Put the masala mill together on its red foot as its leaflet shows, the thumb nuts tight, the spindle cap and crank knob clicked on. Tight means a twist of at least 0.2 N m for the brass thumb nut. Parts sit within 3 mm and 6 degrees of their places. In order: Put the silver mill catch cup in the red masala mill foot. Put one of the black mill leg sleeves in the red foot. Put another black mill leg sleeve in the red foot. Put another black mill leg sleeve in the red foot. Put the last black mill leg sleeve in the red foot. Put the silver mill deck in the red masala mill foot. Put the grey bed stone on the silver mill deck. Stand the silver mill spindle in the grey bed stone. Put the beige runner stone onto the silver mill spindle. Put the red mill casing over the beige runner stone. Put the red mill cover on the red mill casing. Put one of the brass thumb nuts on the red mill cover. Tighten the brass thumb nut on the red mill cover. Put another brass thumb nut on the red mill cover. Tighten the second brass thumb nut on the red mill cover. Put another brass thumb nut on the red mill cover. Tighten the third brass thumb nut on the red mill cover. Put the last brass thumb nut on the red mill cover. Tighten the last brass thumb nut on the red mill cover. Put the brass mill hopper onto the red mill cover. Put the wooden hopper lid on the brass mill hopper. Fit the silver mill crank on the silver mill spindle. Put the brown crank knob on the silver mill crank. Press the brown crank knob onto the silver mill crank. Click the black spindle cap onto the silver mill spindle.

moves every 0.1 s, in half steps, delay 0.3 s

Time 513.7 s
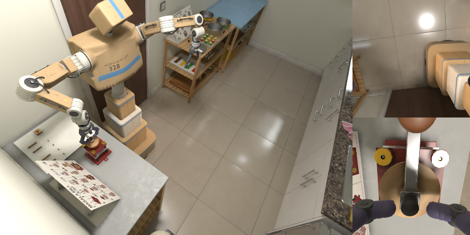C553 R397778404503600500557498582034t500474630i500525631e352674406 L553728549500600500436500423126t500575646i500426647e502653536

R524450536
R531458546
R533462551t500498500
R529470547
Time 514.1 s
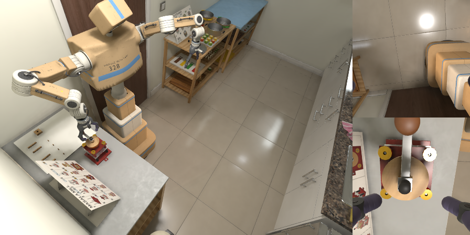C553 R398766406504600500557498582068t500458644i500543645e349668409 L553728549500600500436500423126t500575646i500426647e502653536

R521478536
R510488521
hold
hold
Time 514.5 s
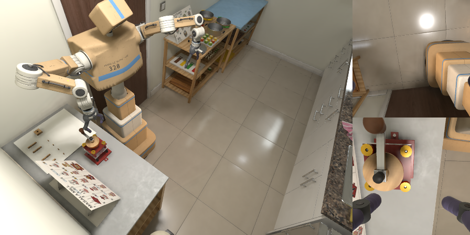C553 R405758416503600499557499582070t500457645i500543645e357660411 L553728549500600500436500423126t500575646i500426647e502653536

R499496501
hold
hold
hold
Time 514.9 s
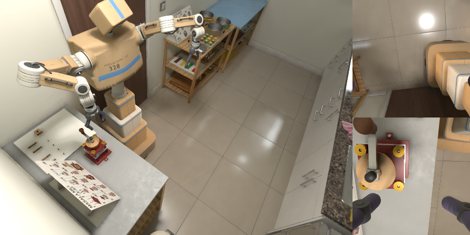C553 R407757418503600500557498582070t500457645i500543645e358658411 L553728549500600500436500423126t500575646i500426647e502653536

hold
hold
hold
hold
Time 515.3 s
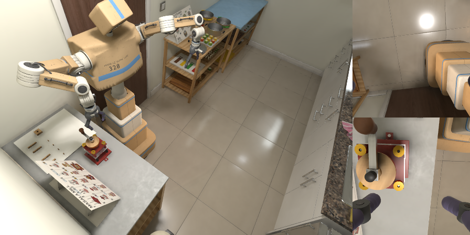C553 R407757418503600500557498582070t500457645i500543645e358658411 L553728549500600500436500423126t500575646i500426647e502653536

hold
hold
hold
hold
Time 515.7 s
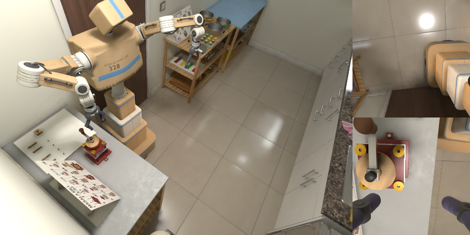C553 R407757418503600500557498582070t500457645i500543645e358658411 L553728549500600500436500423126t500575646i500426647e502653536

done
